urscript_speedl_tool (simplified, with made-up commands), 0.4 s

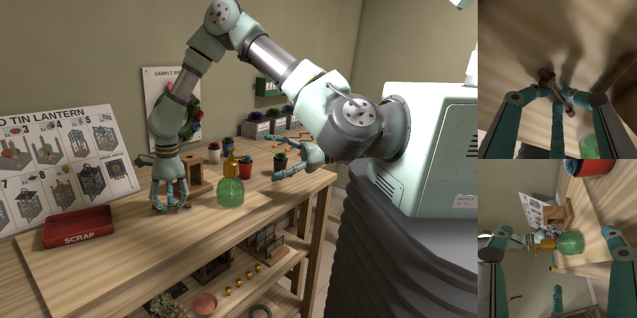R 113 330 796, -98 21 -2, 19 85 -50, 142, tips 0 -83 146, 71 41 146, -71 41 146. L -183 419 699, 0 100 0, -24 0 97, 20, tips 0 16 147, 18 -11 146, -15 -8 147. Base. Camera 450, 1 37 93, 100 -2 0

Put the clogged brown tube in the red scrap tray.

right: speedl(in_tool([0.000, 0.000, 0.000, 0.00, 0.00, 0.00]), a=5)
right: rq_move(0)
right: set_thumb([0.000, 0.000, 0.000])
right: set_index([0.000, 0.000, 0.000])
right: set_middle([0.000, 0.000, 0.000])
left: speedl(in_tool([0.000, 0.001, 0.001, 0.00, 0.00, 0.00]), a=5)
left: rq_move(242)
left: set_thumb([0.000, -0.008, 0.000])
left: set_index([-0.012, 0.008, 0.000])
left: set_middle([0.007, 0.005, 0.001])
set_base([0.000, 0.000, 0.000])
